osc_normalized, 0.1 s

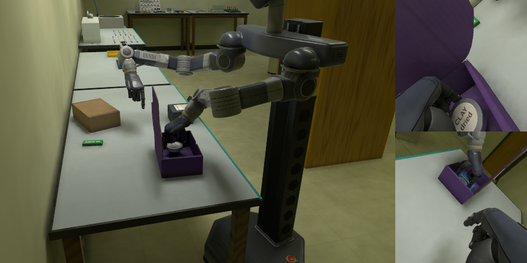R 449 -421 137, 0 0 -100, 0 100 0, 72, tips 15 -12 123, 15 105 123, 6 44 74, -10 40 66, -21 39 59. L 410 -107 46, 0 0 -100, -96 27 0, 46, tips 15 -5 126, 15 -87 128, 7 -45 62, -10 -43 56, -22 -41 51. Base. Camera 928 1036 677, -44 -80 -41, -88 47 2

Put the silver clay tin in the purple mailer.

[0.000, 0.000, 0.000, 0.000, 0.000, 0.000, -0.49, 0.000, 0.000, 0.000, 0.000, 0.000, 0.000, 0.000, 0.000, 0.000, 0.000, 0.000, 0.000, 0.000, 0.000, 0.000, 0.000, 0.000, -0.049, 0.000, 0.000, 0.000, 0.36, 0.000, 0.000, 0.000, 0.000, 0.000, 0.000, 0.000, 0.000, 0.000, 0.000, 0.000, 0.000, 0.000, 0.000, 0.000, 0.000, 0.000, 0.000]
